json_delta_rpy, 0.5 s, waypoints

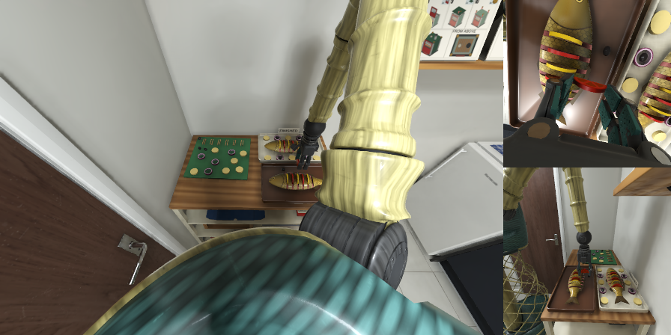R 395 -635 111, 1 0 -100, 75 -66 1, 56. Base. Head -40 51. Camera 108 -51 790, 49 -41 -77, -65 -76 0

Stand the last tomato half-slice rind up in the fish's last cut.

{"arm": {"position": {"x": -90.8, "y": -17.5, "z": -30.0}, "rotation": {"roll": -0.3, "pitch": 0.4, "yaw": 0.4}, "grip": 0.49}}
